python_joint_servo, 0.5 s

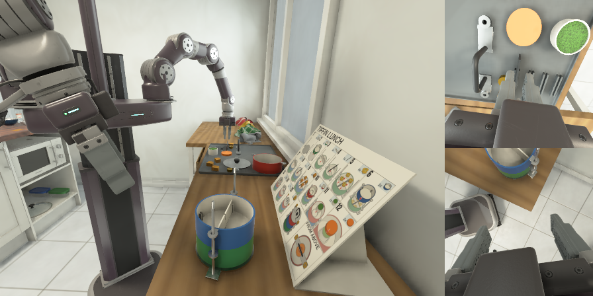R joints -4 41 11 82 29 47 -100, 536 -70 1119, 3 36 -93, 100 -9 0, 94. L joints 102 46 36 68 0 31 -145, -30 621 954, 0 -1 -100, -68 -74 0, 16. Torso joints 872. Base. Camera 872 -117 1250, -75 59 -30, 61 79 1
right.servo_j([-0.078, 0.710, 0.185, 1.430, 0.510, 0.822, -1.753])
right.gripper.move(0.094)
left.servo_j([1.781, 0.801, 0.622, 1.192, 0.007, 0.533, -2.531])
left.gripper.move(0.016)
torso.move(0.872)
base.move(0.000, 0.000, 0.000)

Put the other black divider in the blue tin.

right.servo_j([-0.077, 0.710, 0.185, 1.430, 0.510, 0.822, -1.755])
left.servo_j([1.865, 1.035, 0.462, 0.940, 0.003, 0.703, -2.595])
